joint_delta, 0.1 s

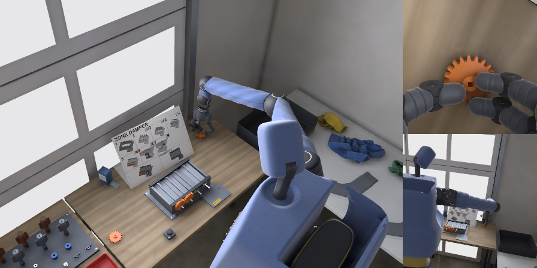R joints 63 52 -72 59 -77 -12 79, 829 -635 32, 0 0 -100, 97 24 0, 6, tips 0 -16 158, 15 15 161, -15 10 158. Torso joints 900. Base. Camera -164 689 1736, 42 -55 -72, -76 -64 5

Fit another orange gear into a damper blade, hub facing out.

R501500500500498500500494t500503498i500496497m500500500 B500500500
